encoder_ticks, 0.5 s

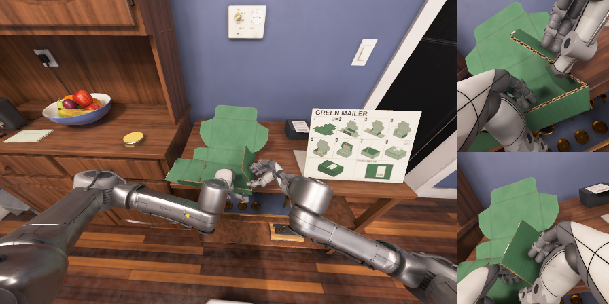R joints 25 44 -50 136 6 -63 113, 556 -52 901, 20 76 -62, 97 -25 0, 54, tips 13 16 134, 24 86 135, 7 85 135, -11 86 131. L joints 54 38 -86 126 2 -90 106, 563 25 811, 23 -13 -96, -97 -2 -23, 62, tips 12 -12 134, 25 -90 136, 6 -89 135, -11 -90 131. Torso joints 658. Base. Camera 159 6 1366, 75 5 -66, 7 -100 0
2336,2545,1476,3600,2112,1327,3336,54,13,16,134,24,86,135,7,85,135,-11,86,131,2662,2483,1075,3486,2076,1027,3253,62,12,-12,134,25,-90,136,6,-89,135,-11,-90,131,658,0,0,2048

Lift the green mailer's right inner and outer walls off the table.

2273,2651,1532,3619,2155,1424,3329,53,12,16,134,26,86,135,7,85,135,-11,86,131,2658,2486,1079,3468,2110,1062,3248,67,13,-12,134,25,-90,136,8,-101,139,-11,-90,131,656,0,0,2048
